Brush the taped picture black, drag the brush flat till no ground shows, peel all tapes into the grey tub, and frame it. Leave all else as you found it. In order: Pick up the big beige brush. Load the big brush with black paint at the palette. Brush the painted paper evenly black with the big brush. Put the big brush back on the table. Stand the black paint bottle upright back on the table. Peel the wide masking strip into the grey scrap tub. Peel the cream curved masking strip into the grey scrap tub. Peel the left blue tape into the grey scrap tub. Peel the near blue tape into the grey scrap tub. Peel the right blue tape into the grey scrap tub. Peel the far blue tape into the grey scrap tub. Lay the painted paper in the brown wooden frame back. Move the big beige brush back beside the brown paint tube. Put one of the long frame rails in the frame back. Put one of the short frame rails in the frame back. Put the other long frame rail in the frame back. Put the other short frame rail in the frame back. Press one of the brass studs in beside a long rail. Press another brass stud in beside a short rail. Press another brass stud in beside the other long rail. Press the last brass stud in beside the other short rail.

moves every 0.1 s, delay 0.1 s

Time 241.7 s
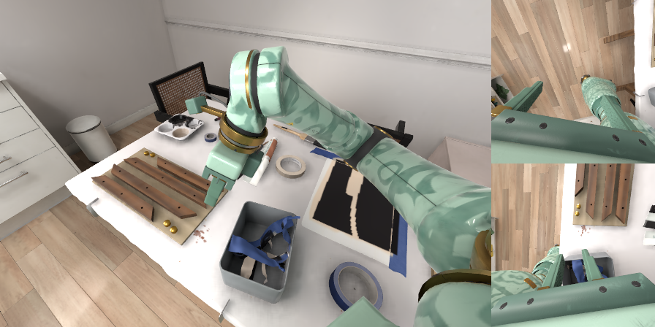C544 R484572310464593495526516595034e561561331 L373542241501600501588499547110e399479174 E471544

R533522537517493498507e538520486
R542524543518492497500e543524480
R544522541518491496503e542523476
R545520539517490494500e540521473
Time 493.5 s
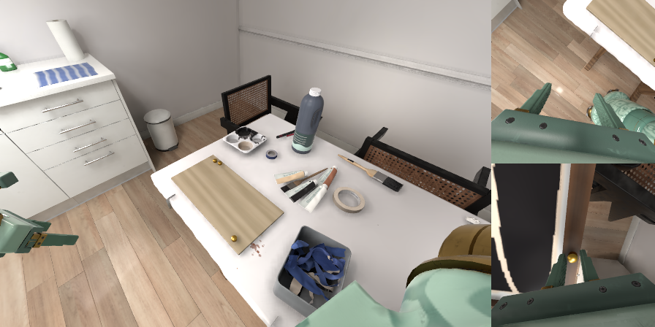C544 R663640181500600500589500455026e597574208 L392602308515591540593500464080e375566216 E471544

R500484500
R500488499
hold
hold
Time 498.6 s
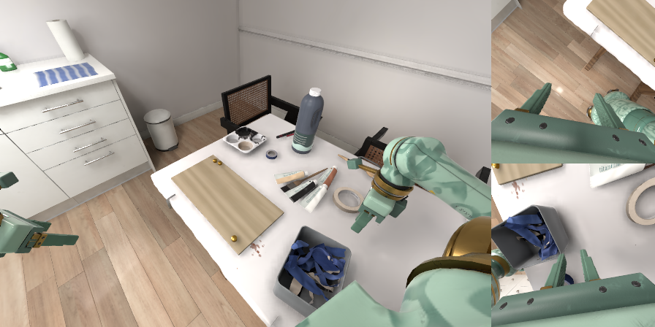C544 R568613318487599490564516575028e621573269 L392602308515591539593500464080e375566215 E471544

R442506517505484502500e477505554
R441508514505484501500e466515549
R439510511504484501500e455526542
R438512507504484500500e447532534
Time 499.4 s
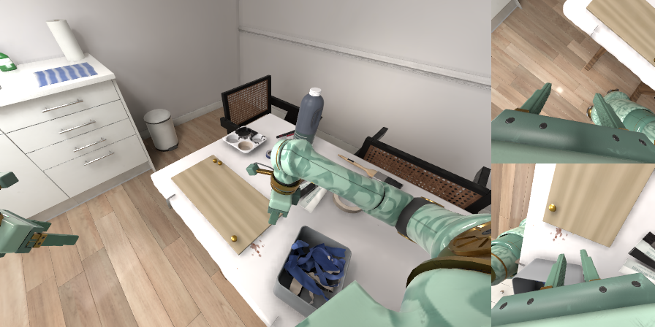C544 R516623328491599495521507598028e586588307 L392602308515591539593500464080e375566215 E471544

R441519493503487497500e438518501
R441520491503488497500e438515496
R444520491503489496500e441511492
R464513493502492498500
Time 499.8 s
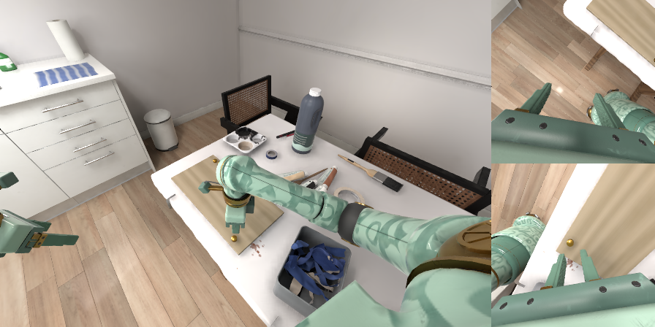C544 R490631325497600498502502600028e558596308 L392602308515591539593500464080e375566215 E471544

R487504496501497500500
hold
hold
R515510500
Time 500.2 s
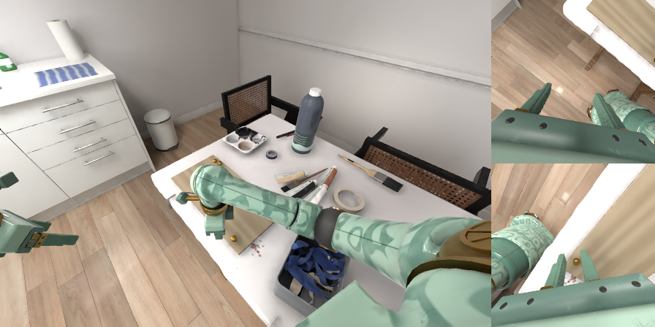C544 R480634324500600500495500600028e548597307 L392602308515591540593500464080e375566215 E471544

R529520500
R527522500
R517520500501500500500
R508519500
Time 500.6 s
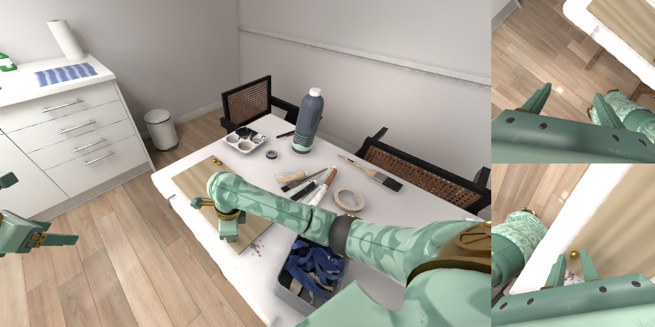C544 R489641324499600500495500600028e557600303 L392602308515591540593500464080e375566215 E471544

R503516500
R501510500
hold
R500503500499500499472
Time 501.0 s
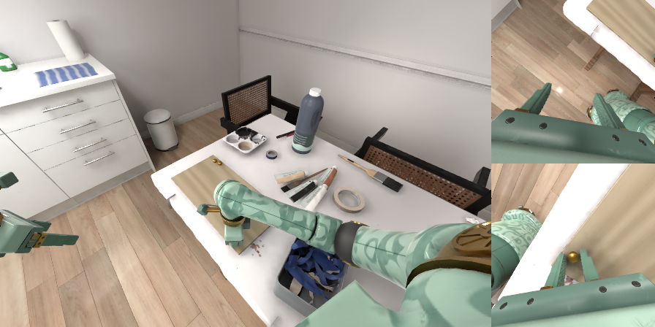C544 R491647324499600501495499600028e559602300 L392602308515591540593500464080e375566216 E471544

hold
R500503499500500500500
hold
hold
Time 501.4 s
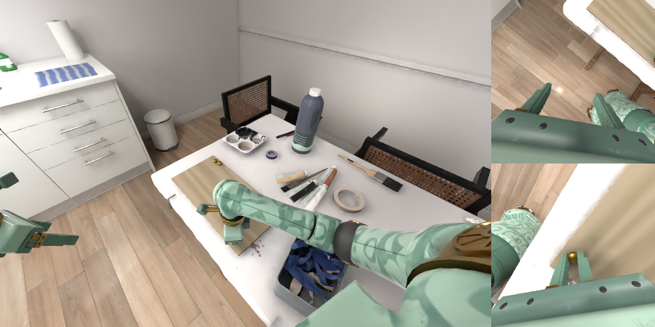C544 R491647324500600501495499600017e558602301 L392603308515591540593500464080e375566216 E471544

hold
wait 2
R501489499
R501474499
R500466500e499491513
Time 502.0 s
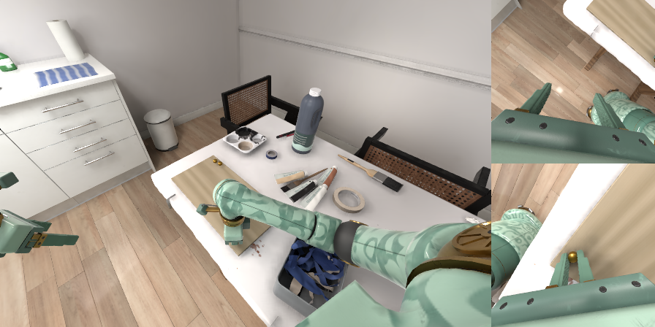C544 R491645324500600500495500600017e559601301 L392603308515591540593500464080e375566215 E471544

R503466501500501500500e504484521
R522472511500508501500e526478523
R544479521501515502500e546479514
R554481523501518503500e553481503
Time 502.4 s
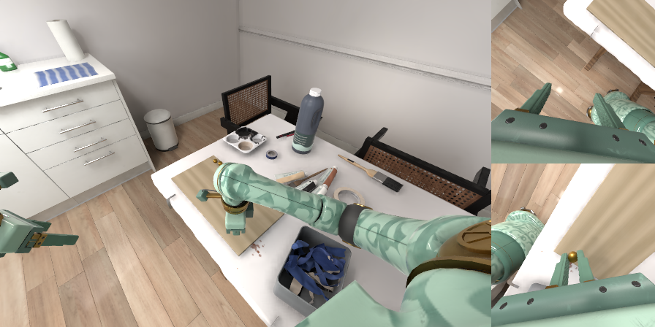C544 R496632326499600501500499600017e564595309 L393603308515591540593500464080e376566216 E471544

R556482521502519502500e554480497
R557484518502520501500e553477493
R558485515502521501500e553473489
R559486511501522501500e553469484
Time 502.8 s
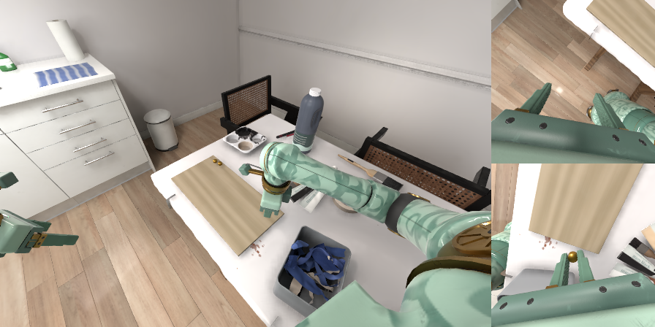C544 R523623336496600506533496594017e594582306 L392602308515591540593500464080e375566215 E471544

R560487508501523501500e550466479
R558489503501522500500e546467474
R554490499501521500500e539468471
R552492495501521500500e531482463
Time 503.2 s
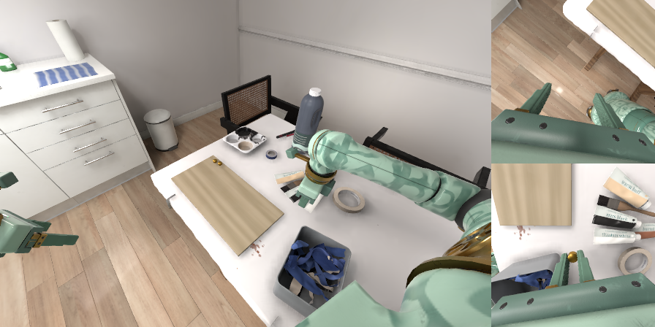C544 R546618339496600508559495580017e610571298 L392602308515591540593500464080e375566215 E471544

R553494491501521499500e521500454
R555496487501522498500e514510448
R558498483502524498500
R560500478501525498500
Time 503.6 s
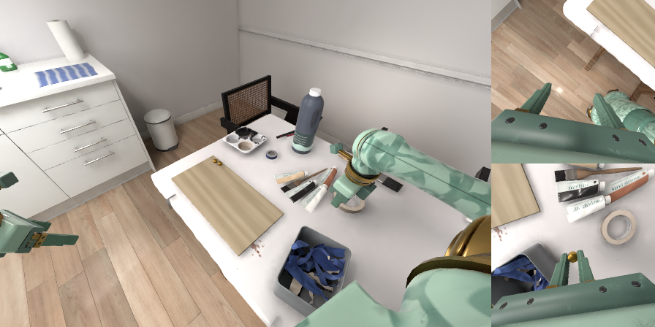C544 R572615334500599512584494553017e621571272 L392603308515591540593500464080e375566215 E471544

R559501473501525498500
R557503469501525499500e492512439
R555504465501524499500e486512442
R553506463501524499500e482510445
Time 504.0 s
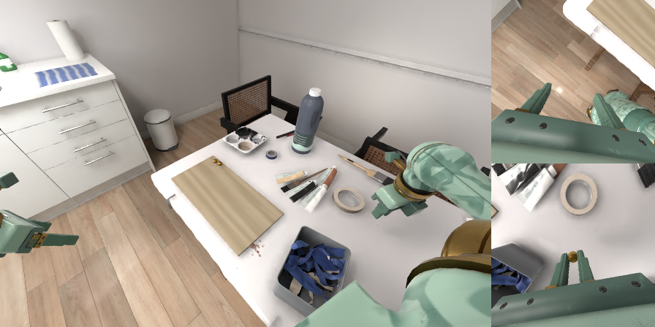C544 R597615322505599514598492518017e618575246 L392603308515591540593500464080e375566216 E471544

R551508461501523499500e479508450
R550509459500523500500e477507455
R548510457500522500500e475507461
R547511456500522501500e474508466
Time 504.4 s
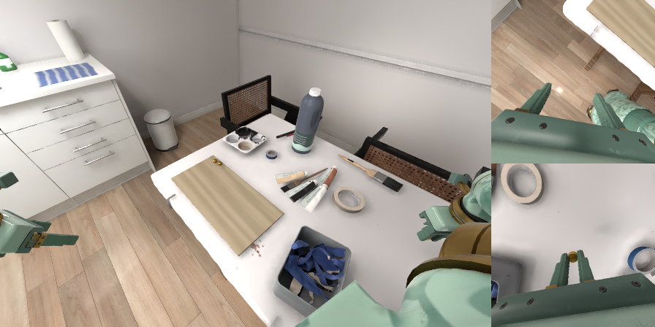C544 R616616308510599513599492488017e612577230 L392602308515591540593500464080e375566216 E471544

R545512455501521501500
R543513454500521501500
R542513453500521502500e483503484
R541514452500520503500e485504488
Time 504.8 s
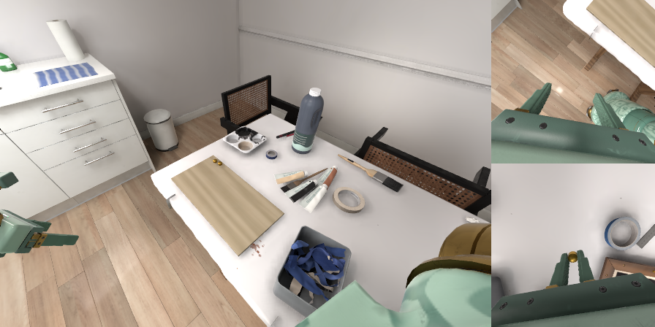C544 R637620289512599511590494458017e602579217 L392602308515591540593500464080e375566216 E471544

R540515452499520503500e490502492
R539515452499520503500e496500496
R539515452499519504500e501498499
R539516451498519505500e507496503
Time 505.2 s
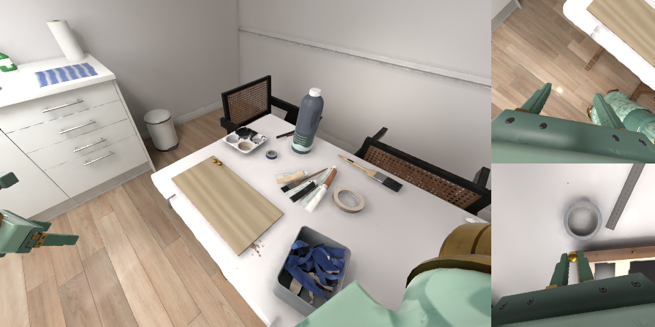C544 R655625269511599508574498432017e598579214 L392603308515591540593500464080e375566216 E471544

R538517452497520505500e512495508
R537517452497519506500e516493512
R538517451496519506500e523489518
R530514460496515505500
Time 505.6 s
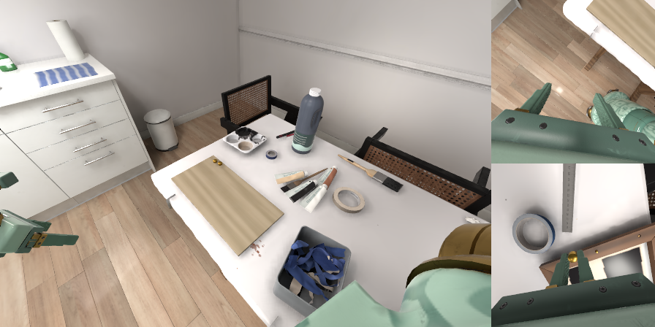C544 R673631249504600504552501414017e604576217 L392602308515591540593500464080e375566216 E471544

R513509479498508502500
hold
hold
R498502499499500501500
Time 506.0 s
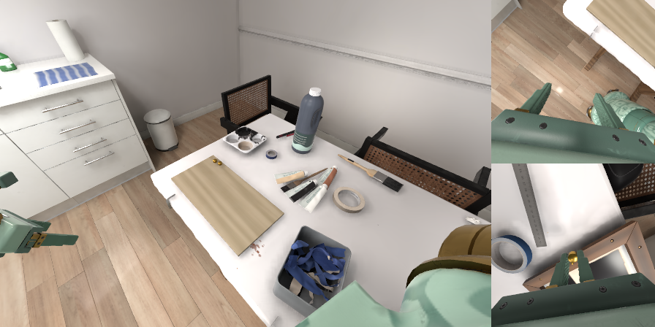C544 R681634239501600501539500408017e610573222 L392602308515591540593500464080e375566215 E471544

hold
R499501499
hold
hold
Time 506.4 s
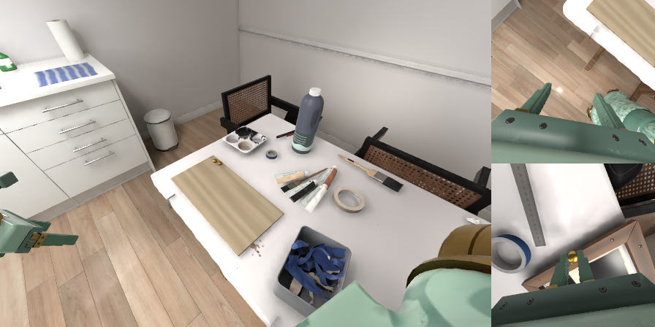C544 R681634238500600500539500408017e610573222 L392602308515591540593500464080e375566215 E471544

R499500499
R498500499
hold
R500500500
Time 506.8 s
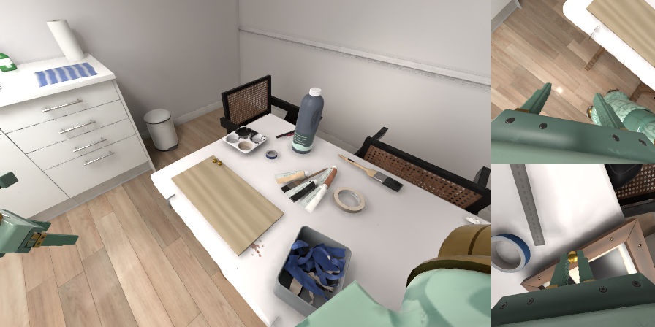C544 R680634238500600500539500408017e610573222 L392602308515591540593500464080e375566215 E471544

hold
R499500500
R488502499
R476505499
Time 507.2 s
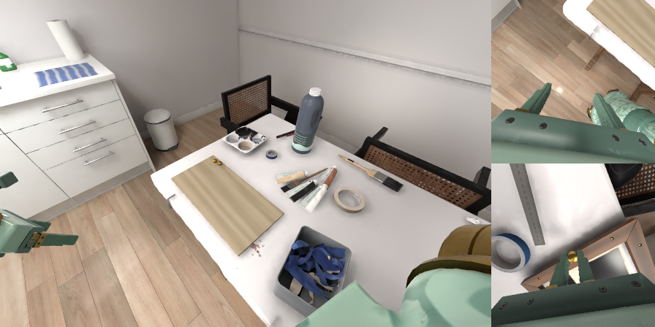C544 R680635238500600500539500408017e610573222 L392602308515591540593500464080e375566215 E471544

R480506499
R492507499
R500509500
R501510500
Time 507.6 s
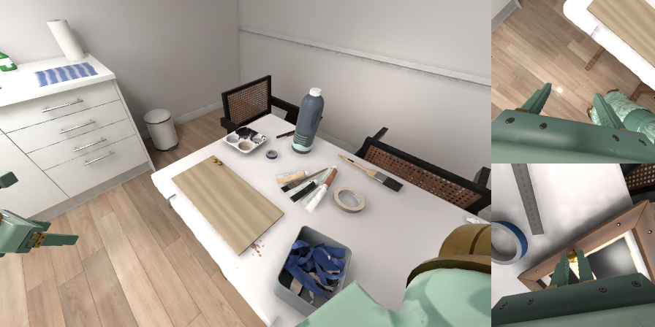C544 R673637238500600500539500408017e604576217 L393602308515591540593500464080e375566216 E471544

R500506500
hold
hold
hold
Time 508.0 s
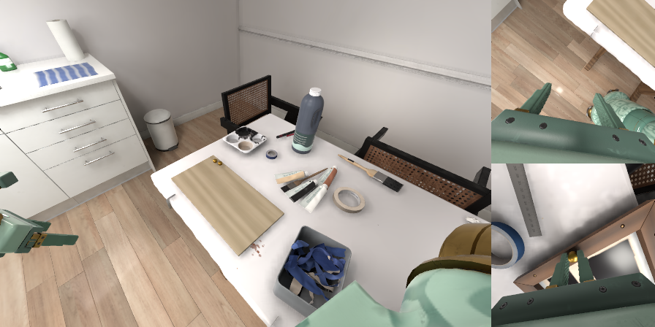C544 R673640238500600500539500408017e604577218 L392602308515591540593500464080e375566215 E471544

hold
R500500500
R501500501
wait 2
R500499500500500500510
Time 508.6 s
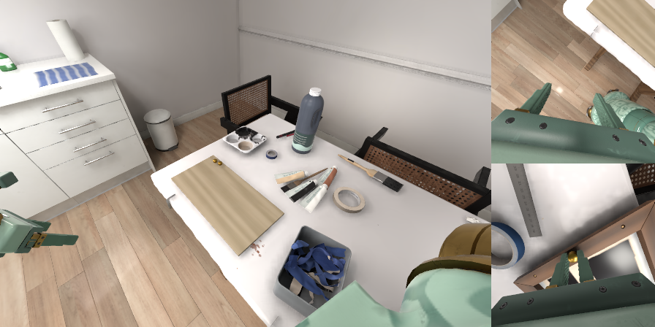C544 R673640238500600500539500408017e604577218 L392602308515591540593500464080e375566216 E471544

R500499500500500500509
hold
hold
R500499500
R501492500
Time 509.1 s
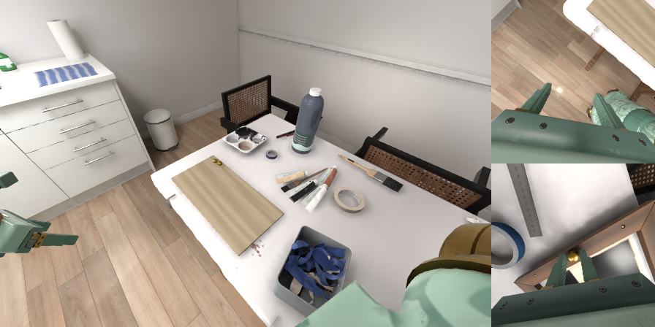C544 R673640238500600500539500408026e604577218 L392602308515591540593500464080e375566215 E471544

R501485500
R501488500
R500495500
hold
